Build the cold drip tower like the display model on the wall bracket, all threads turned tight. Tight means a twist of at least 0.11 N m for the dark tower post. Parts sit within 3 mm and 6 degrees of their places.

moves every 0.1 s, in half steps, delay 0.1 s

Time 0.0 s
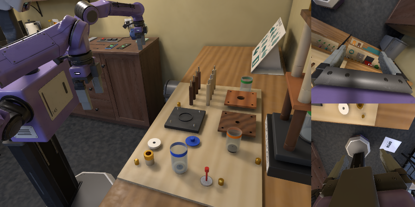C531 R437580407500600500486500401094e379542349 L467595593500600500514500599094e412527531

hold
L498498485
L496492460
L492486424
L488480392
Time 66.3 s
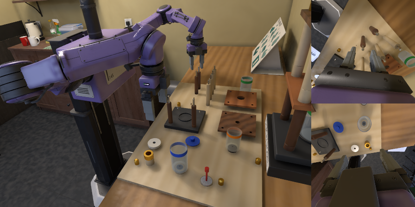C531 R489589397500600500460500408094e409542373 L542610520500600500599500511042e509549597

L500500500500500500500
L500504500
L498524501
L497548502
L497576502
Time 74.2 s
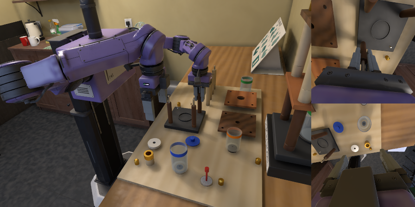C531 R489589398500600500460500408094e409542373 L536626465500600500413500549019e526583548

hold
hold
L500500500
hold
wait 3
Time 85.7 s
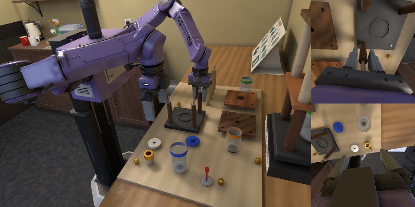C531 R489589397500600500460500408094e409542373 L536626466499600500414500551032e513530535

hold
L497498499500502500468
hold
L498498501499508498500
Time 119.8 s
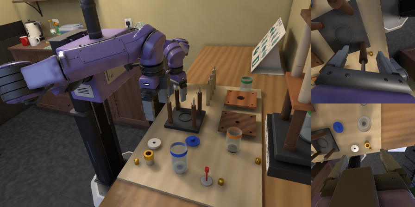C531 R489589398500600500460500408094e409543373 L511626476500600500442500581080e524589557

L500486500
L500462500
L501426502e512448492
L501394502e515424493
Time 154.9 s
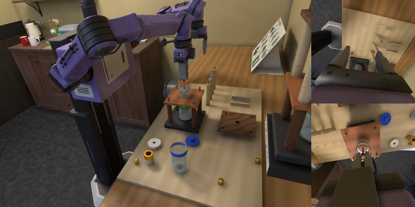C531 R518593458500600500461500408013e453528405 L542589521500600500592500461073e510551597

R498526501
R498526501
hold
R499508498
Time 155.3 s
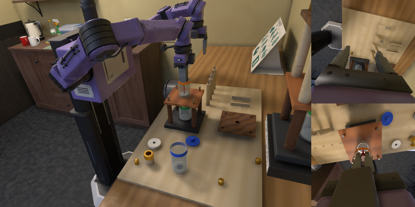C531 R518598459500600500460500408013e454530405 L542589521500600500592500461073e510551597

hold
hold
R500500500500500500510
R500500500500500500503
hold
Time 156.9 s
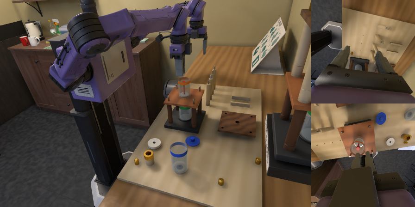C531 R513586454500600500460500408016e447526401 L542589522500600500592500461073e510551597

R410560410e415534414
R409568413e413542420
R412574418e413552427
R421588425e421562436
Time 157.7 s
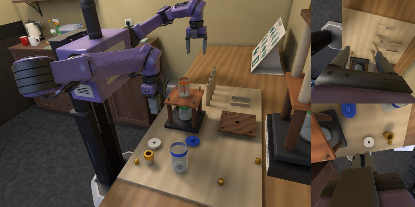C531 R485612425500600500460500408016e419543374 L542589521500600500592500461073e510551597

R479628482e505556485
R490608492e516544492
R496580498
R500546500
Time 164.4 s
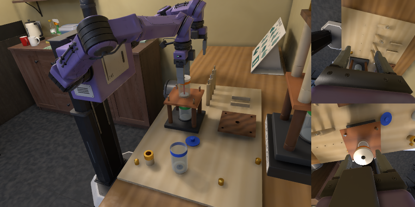C531 R518594459500600500460500408070e453528405 L543590520500600500592500461053e510551596

R501496497 L527560390e551506413
R502474499 L530568376e553514397
R497452492 L529568377497502499500e548522393
R479448459e464486473 L524556397
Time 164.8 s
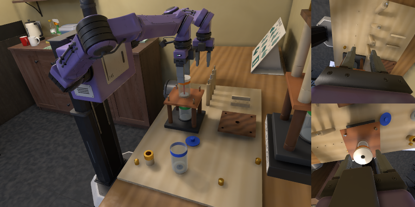C531 R518590458500600500460500408070e452527406 L549603498499600501592501461042e521552576

R456462419e440494439 L517542423
R440480387e419506417 L509524454
R434490371e410514415
R433496369e405522418
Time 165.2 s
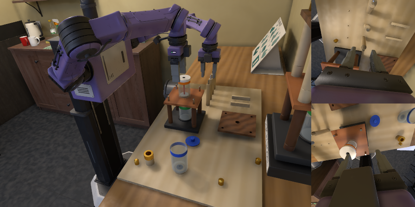C531 R511585444501600501460501408070e444526397 L551608488499600500592501460042e524554567

R434498371e403528426
R434498371e402534435
R433500369e402540444 L500500500
R433500369498500501500e405544451
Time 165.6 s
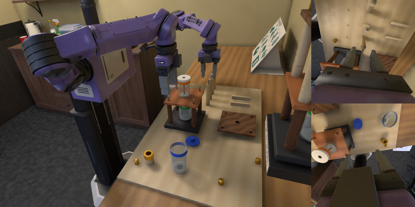C531 R499584420501600501460501408070e426531382 L551608488500600500592500460042e524554567

R438504376e413546460
R452518405e436546470
R470532441
R486530474
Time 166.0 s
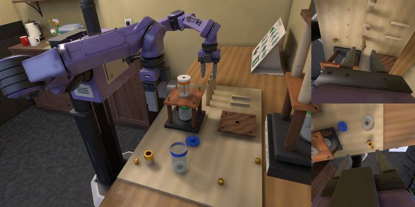C531 R489586400501600501460501408070e410540374 L551608487500600500592500460042e524554567

hold
L500500500
R500500500
hold
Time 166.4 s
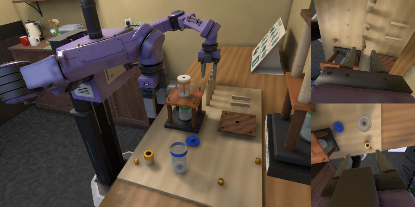C531 R488589398500600500460500408070e408543373 L551608488500600500592500460042e524554567

L500504500
L501524502
L501552502
L501578502
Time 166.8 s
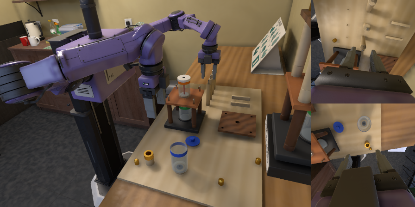C531 R488589397500600500460500408070e408542373 L551611487500600500592500460042e524555567

L498594501e508546497
L498590501
L498576501500500500500
L500546500
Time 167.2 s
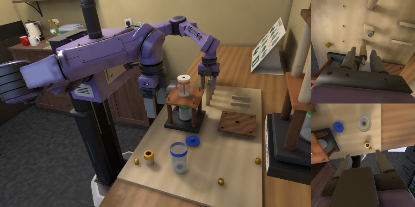C531 R489589398500600500460500408070e408542373 L551626488500600500592500460042e525562567

L500520500
hold
hold
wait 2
L500500500500500500460
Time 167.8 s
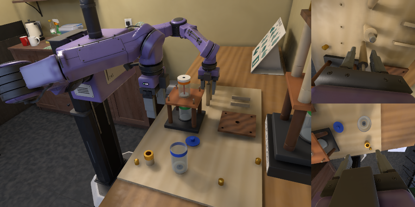C531 R489589398500600500460500408070e408542373 L551630488500600500592500460042e526564567

L500500500500500500460
L500500500500500500466
hold
L498486501
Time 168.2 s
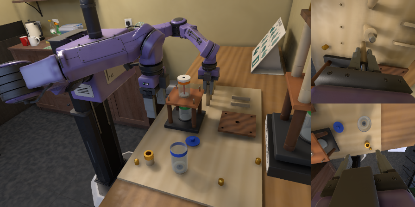C531 R489589398500600500460500408070e408542373 L551630488500600500592500460019e526564567

L498464501
L500430500e497470502
L500396500e494456502
L502372499e492446498
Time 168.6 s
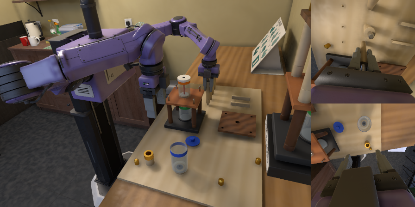C531 R489589398500600500460500408070e408542373 L551625488500600500592500460019e525561567

L500362500e490440492
L499362498
L499362498
L492362495
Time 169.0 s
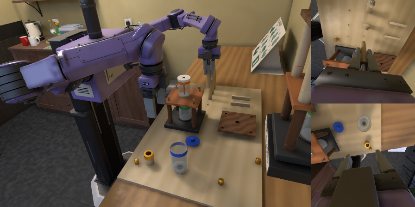C531 R489589398500600500460500408070e408542373 L551601488500600500592500460019e523551567

L484364489e478432473
L463374476e477436465
L441390459e475438457
L420414444e472440452
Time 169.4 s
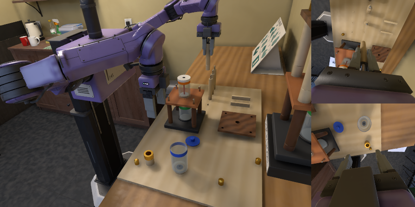C531 R489589398500600500460500408070e408542373 L548577486500600500592500460019e519538563

L405440433e471446447
L393462426e472456444
L388474422500498500500e472462442
L387486423e473468439
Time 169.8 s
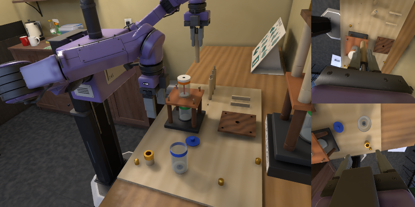C531 R488589398500600500460500408070e408542373 L532564474500600500592500460019e514528554

L387500423e474474436
L392524427e479488437
L401550430e487502439
L420580444e501518450
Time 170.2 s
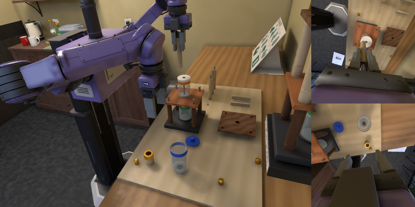C531 R488589398500600500460500408070e408542373 L512563460501600501592500461019e510523542

L444606460e515532464
L470612479e524540478
L487596491e524538489
L497564499
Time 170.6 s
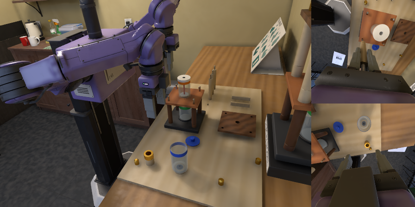C531 R488589397500600500460500408070e408542373 L500580451500600501592500461019e511528534

L498532501
R498500501
hold
hold
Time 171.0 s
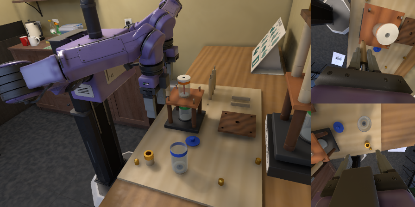C531 R489589398500600500460500408070e408542373 L500588451500600500592500461019e513531534

hold
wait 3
L500502500
L500506500
L501510502
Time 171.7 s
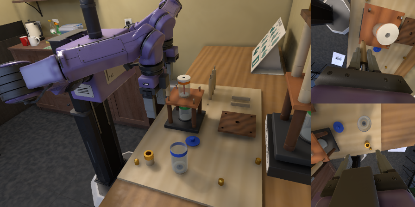C531 R488589398500600500460500408070e408542373 L500588451500600500592500461019e513531534

L501512502
L500512500
L500512500
L500512500
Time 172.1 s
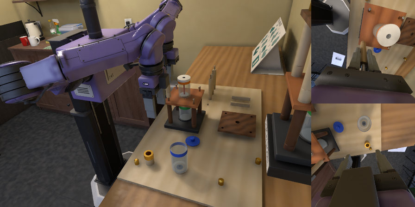C531 R488589398500600500460500408070e408542373 L500591451500600500592500461019e514532534

L500512500
L500512500
L500512500
L500514500
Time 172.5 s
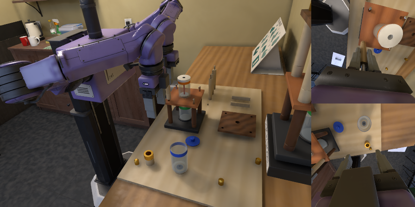C531 R488589398500600500460500408070e408542373 L500593451500600500592500461019e514533534

L500514500
L500512500
L500508500
hold
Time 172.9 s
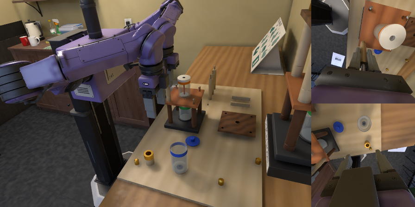C531 R488589398500600500460500408070e408542373 L500595451500600500592500461019e514533533

hold
L500502500500500500523
hold
hold
hold
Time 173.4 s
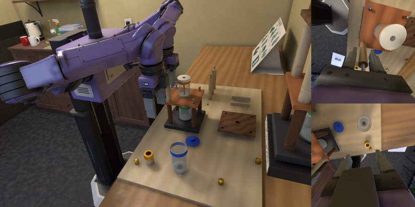C531 R488589398500600500460500408070e408542373 L500596451500600500592500461042e515534533

L500494500
L500474500e497494502
L500446500e490482504
L500408500e480466506
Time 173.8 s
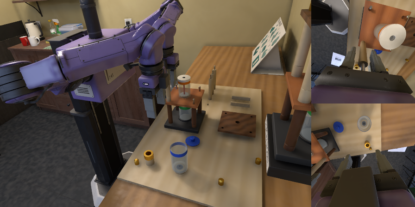C531 R488589398500600500460500408070e408542373 L500594451500600500592500461042e514533533

L502382503e469454508
L519386519e475456521
L540410536e489470535
L568464559e515498557
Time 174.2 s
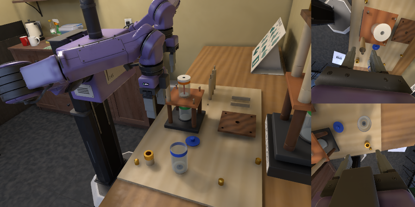C531 R488589398500600500460500408070e408543373 L501576452500600500592500461042e510526535

L588514575e533524574
L599548584e541542583
L600556586e539548584
L600556586e533550581
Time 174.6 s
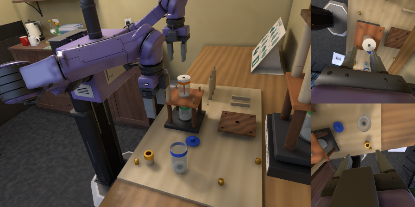C531 R488589398500600500460500408070e408543373 L515574464500600500592500461042e514529548

L599556584e526550578
L600556586e520552575
L600556586500502500500e514552570
L600556586e509550566
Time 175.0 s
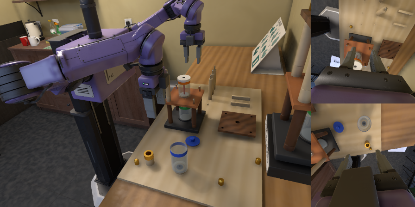C531 R488589398500600500460500408070e408542373 L533585480500600500592500461042e519538562

L597558585e506550558
L590566578e504552552
L579578568e506554539
L552578545e504546528
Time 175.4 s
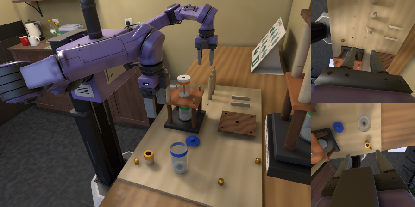C531 R488589398500600500460500408070e408543373 L550595495499600499592500460042e521548574

L528568522e504536517
L509542506
hold
hold
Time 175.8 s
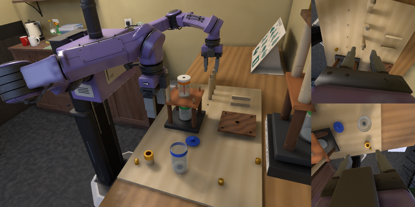C531 R489589398500600500460500408070e408542373 L557608501499600500592500460042e521555577

hold
L500500500
L500504500
L500524500
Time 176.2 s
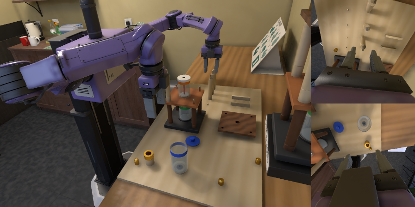C531 R488589398500600500460500408070e408542373 L557608501500600500592500460042e521555577

L498550501502500499500
L499578503
L499594503e506538501
L501592502e506542498
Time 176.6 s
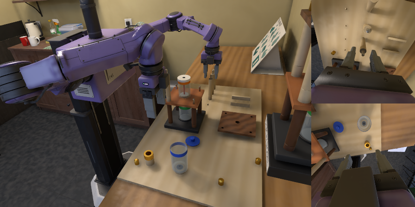C531 R488589398500600500460500408070e408542373 L557618502500600501592500460042e522557577

L500574500e504538500
L500544500e501520502
hold
hold
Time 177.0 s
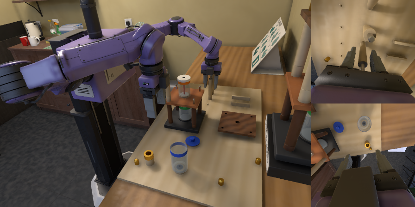C531 R489589398500600500460500408070e408542373 L557630502500600501592500460042e523564577

L499500498
hold
L500500500500500500460
L500500500500500500460
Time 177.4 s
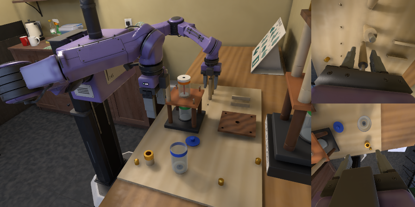C531 R488589398500600500460500408070e408543373 L557631501500600500592500460040e523564577

L500498500500500500475
hold
L500496500
L500476500
L498448501
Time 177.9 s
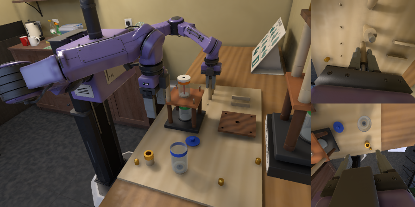C531 R488589398500600500460500408070e408543373 L557631501500600500592500460019e523564577

L500410500
L498384501e492456505
L499366498e492450498
L498362497e492446491
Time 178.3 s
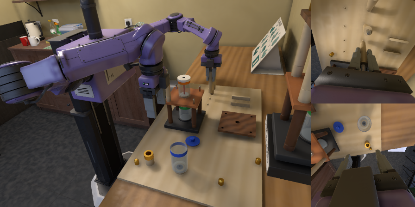C531 R489589398500600500460500408070e408543373 L557617502500600500592500460019e522558578

L491366482e492438477
L481374462e492436462
L463398434e496440441
L451424408e496448427
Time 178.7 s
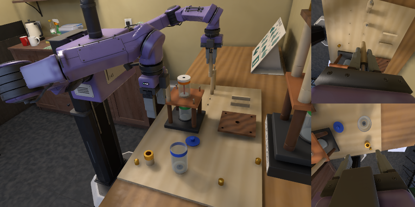C531 R489589398500600500460500408070e408542373 L556593499500600500592500460019e520547574

L440458391e499460413
L436480382e499474406
L434496378
L434500378
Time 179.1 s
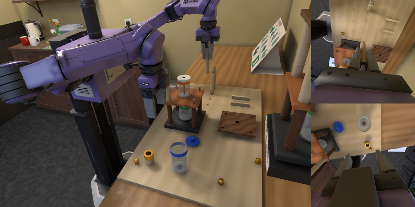C531 R488589398500600500460500408070e408542373 L546582480500600501592500460019e520539559

L434502378e483488395
L434502378e479496392
L434506378e472502390
L438510383e466506394
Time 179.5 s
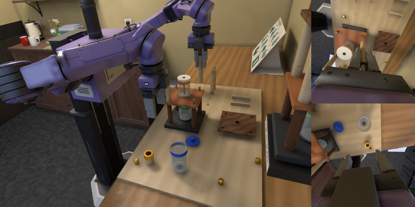C531 R488589398500600500460500408070e408542373 L535582458500600501592501460019e518537539

L451524412
L471536447
L489530479
L500516496
